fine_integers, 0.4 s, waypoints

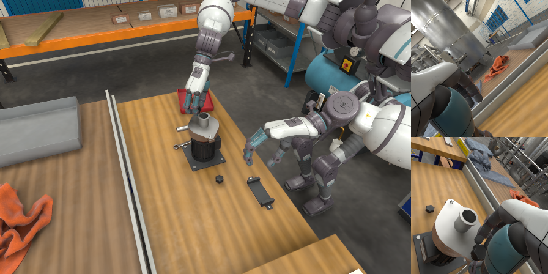R 787 -72 901, 1 -2 -100, 75 66 0, 34, tips 21 31 153, 30 85 155, 5 85 154. L 726 300 956, 45 7 -89, -88 19 -43, 60, tips 22 -18 153, 30 -98 155, 6 -98 154. Base. Camera 1071 723 1528, -27 -68 -68, -93 36 2
78653,-7210,90133,12912,28456,-171,3436,2114,3058,15317,2995,8521,15455,536,8547,15432,72555,29990,95645,-17487,20826,-3418,5952,2161,-1790,15342,2973,-9762,15460,619,-9803,15426,0,0,0

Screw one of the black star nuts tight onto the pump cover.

78584,-7050,90019,13034,28405,-172,2684,2117,3561,15317,2995,8021,15455,536,8047,15432,72531,30036,95654,-17487,20823,-3420,5999,2164,-1846,15341,2974,-9787,15459,623,-9839,15490,-7,5,1
